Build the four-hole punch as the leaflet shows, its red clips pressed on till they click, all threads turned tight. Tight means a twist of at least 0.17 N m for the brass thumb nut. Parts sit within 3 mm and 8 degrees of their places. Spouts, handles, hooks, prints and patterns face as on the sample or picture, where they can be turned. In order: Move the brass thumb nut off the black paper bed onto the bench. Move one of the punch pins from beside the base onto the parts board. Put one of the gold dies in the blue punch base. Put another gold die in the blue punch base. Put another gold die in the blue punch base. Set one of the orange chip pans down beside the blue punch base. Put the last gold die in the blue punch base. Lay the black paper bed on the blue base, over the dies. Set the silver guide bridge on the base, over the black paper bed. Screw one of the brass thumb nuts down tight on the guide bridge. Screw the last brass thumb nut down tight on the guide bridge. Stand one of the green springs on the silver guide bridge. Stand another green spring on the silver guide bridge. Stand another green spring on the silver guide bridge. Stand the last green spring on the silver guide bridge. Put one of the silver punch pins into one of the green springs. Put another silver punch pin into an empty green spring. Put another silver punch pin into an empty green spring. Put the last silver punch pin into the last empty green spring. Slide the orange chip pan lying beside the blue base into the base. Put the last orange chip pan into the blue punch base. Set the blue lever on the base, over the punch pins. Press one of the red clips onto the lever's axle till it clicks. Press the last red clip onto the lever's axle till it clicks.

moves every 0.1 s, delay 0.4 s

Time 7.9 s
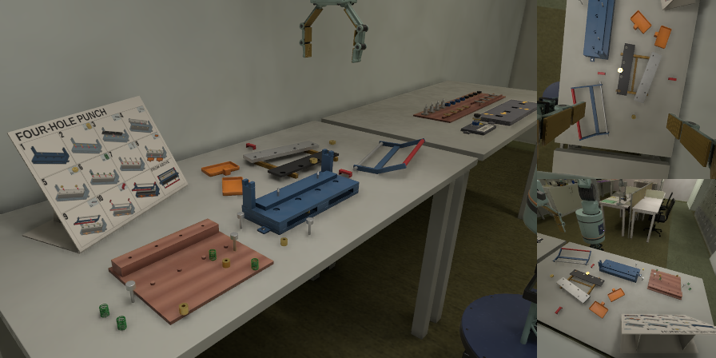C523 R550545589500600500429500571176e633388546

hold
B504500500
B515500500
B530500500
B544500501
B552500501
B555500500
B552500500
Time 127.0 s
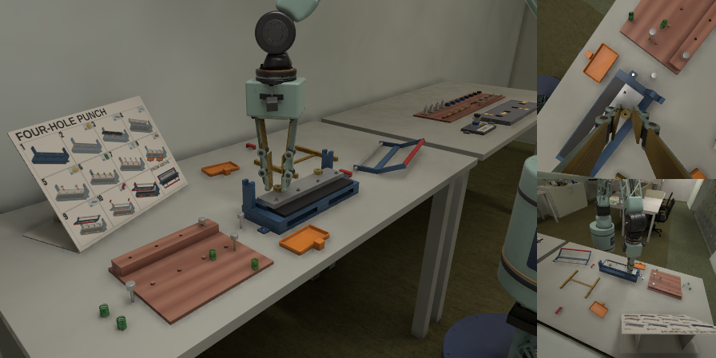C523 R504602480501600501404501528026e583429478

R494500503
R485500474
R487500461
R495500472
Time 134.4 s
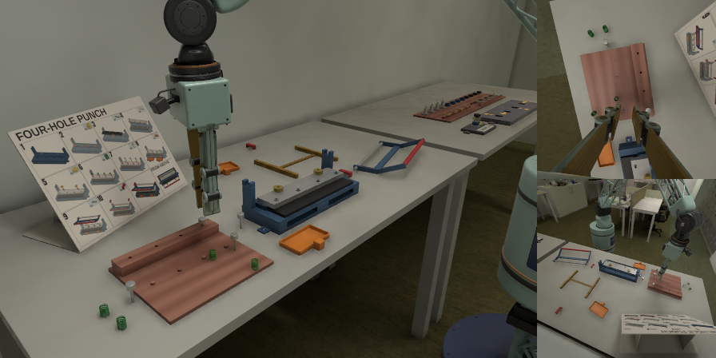C523 R463594431502600501462500592029e563454451

R461515451498513503500
R465515456498512503500
R469515462499510503500
R476516471499508502500
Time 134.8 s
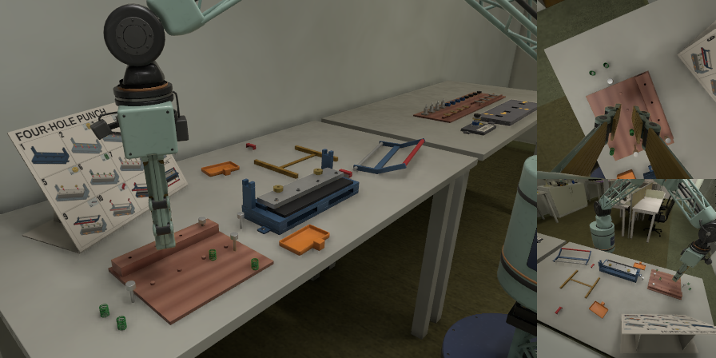C523 R448599412503600502478499598029e551476438

R484516480499506502500
R491514490
R496512496
R499506501
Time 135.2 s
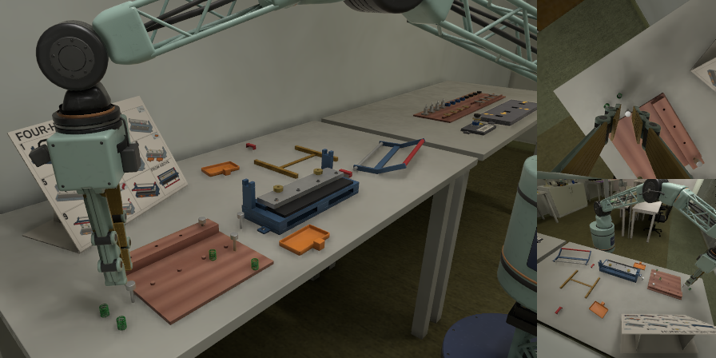C523 R434604395502600502495498600029e543501429

R499503501499500501500
hold
R500500500
R500501500500501500500
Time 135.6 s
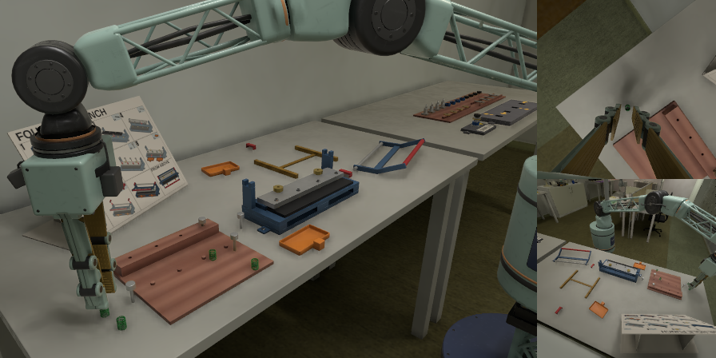C523 R431609391501600501499499600029e541506428

R500503501499502500500
R499508501499503500500
R499511501
R499513500
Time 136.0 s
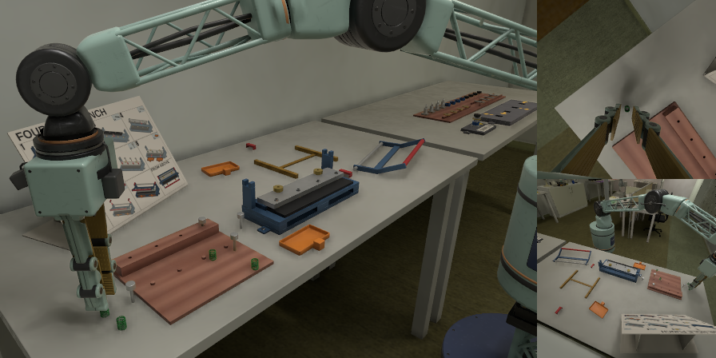C523 R431610391500600500499500600029e541505428

R500511500
R500508500500500501482
R500504500500499501500
R500501500500498500500
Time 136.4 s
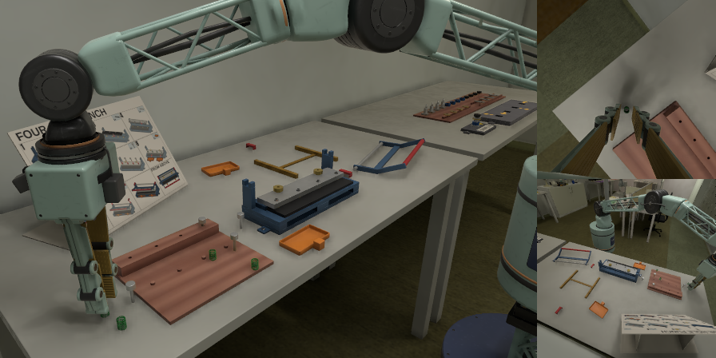C523 R431613392500600500502500600029e541507428

R500500500500498500500
hold
hold
hold
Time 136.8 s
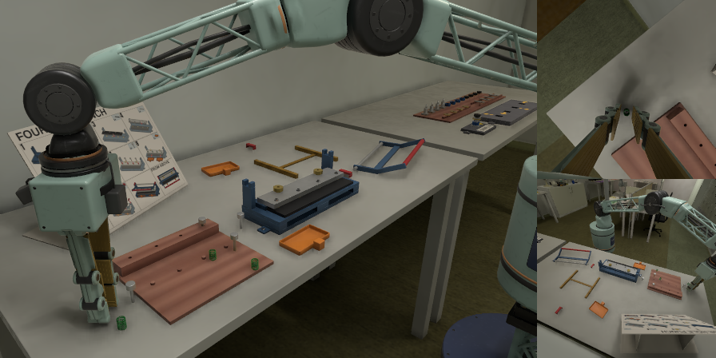C523 R431616392500600500501500600017e541507428

hold
R500495500
R500489500
R500482501500502500500
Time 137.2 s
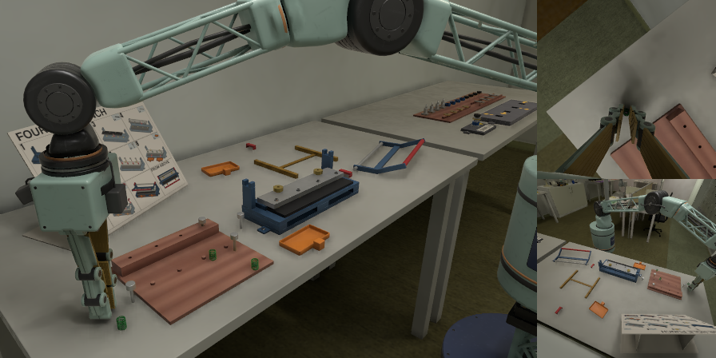C523 R431616392500600500500500600013e541507428

R502479502500503500500
R509471510500506499500
R517463518500509499500
R524467527500510500500
R530480532500509500500
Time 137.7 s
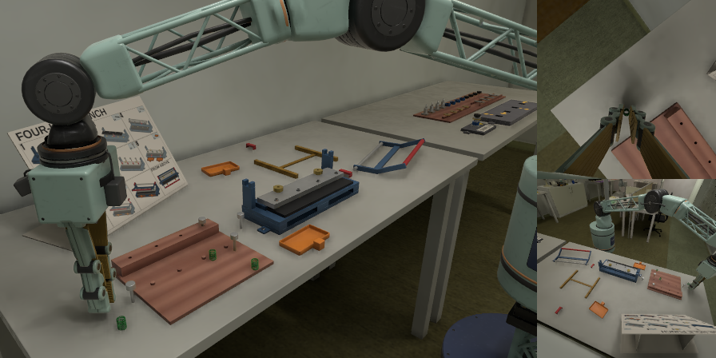C523 R431611392499600500502500600013e542503429

R534489538500510499500
R539492544500511499500
R544495548500512498500
R545497550501513498500
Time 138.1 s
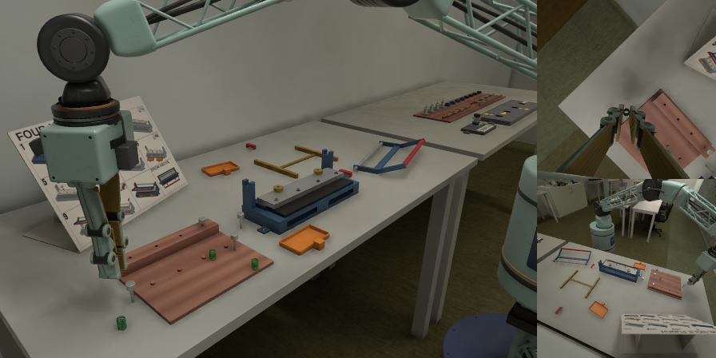C523 R439598400499600499514501599013e550479435

R545498551501513498500
R545497550501512498500
R545497550501512497500
R545498550501513497500
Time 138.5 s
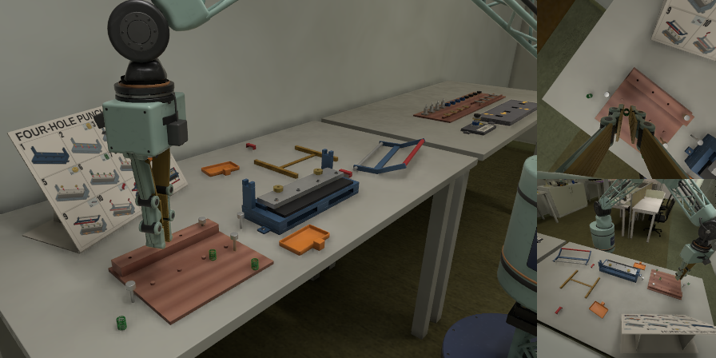C523 R456596419498600498530502595013e562456447

R545498551501513497500
R544497550501512497500
R543498549502512497500
R542500547502512498500
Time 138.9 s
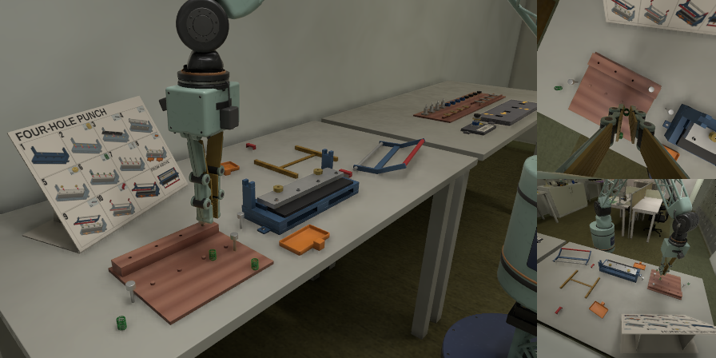C523 R476595440498600498547503588013e573440459

R537503542501510498500
R527506531501508497500
R516509519502505497500
R506510508
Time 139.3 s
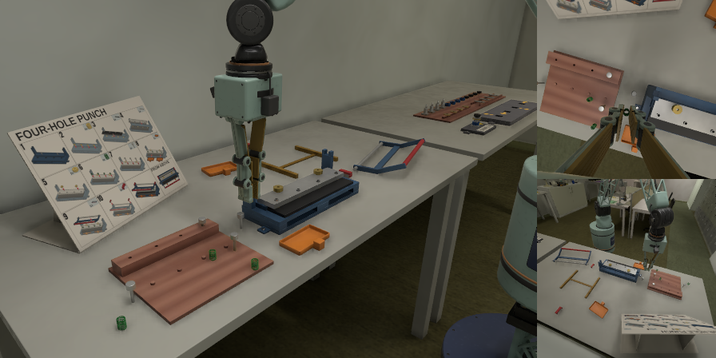C523 R495594461498600498563502578013e584428470

R500509502
R498506500501500499500
hold
R499499500
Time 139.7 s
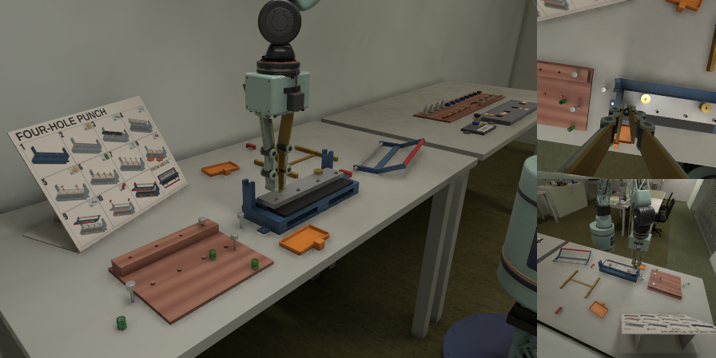C523 R506597472499600499571502571013e586426475

hold
hold
hold
hold
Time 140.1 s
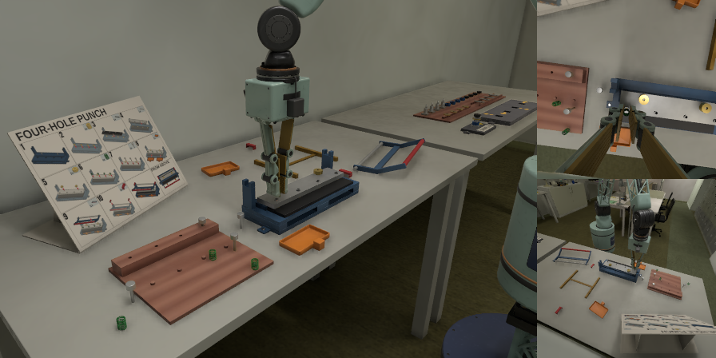C523 R505599473500600500571501571013e585427475

R499502500
R498504501
R498505501
R500505500
R500506500
R500506500
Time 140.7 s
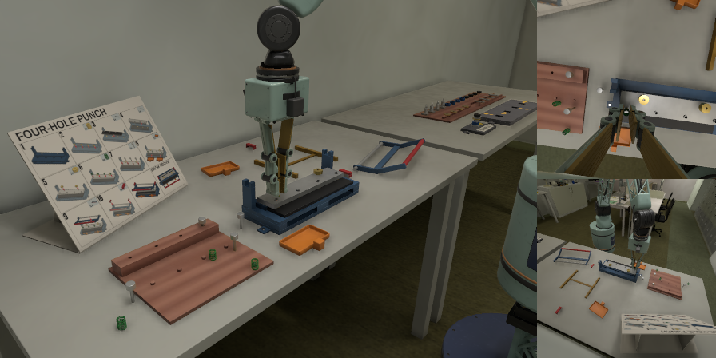C523 R505600473500600500571500571013e584428475

hold
hold
R500503499
R499503499
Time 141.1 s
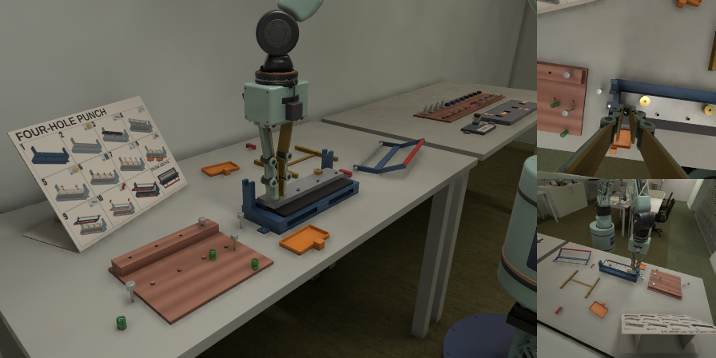C523 R505601473500600500571500571013e583429475

R500503499
R501503499
R501503500
hold
R501503501
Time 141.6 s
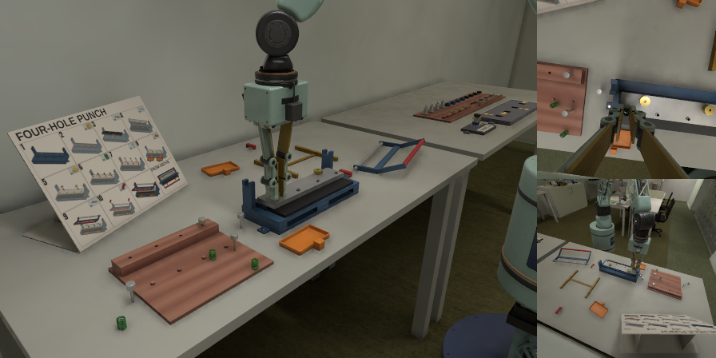C523 R505601473500600500571500571013e583429475

R500503501
R499503501
R498501500
R499499499
R499500498
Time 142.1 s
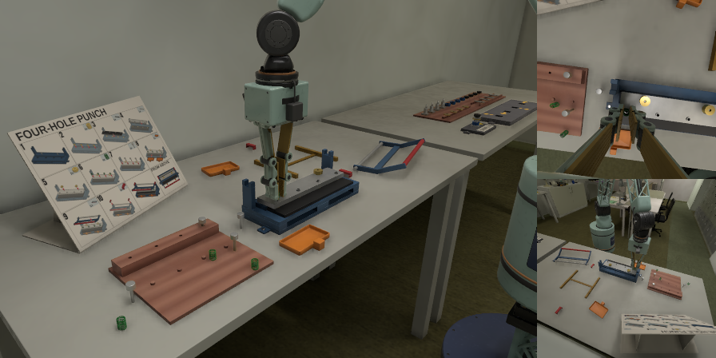C523 R505601473500600500571500571013e583429475

R500501499
R500501500
hold
hold
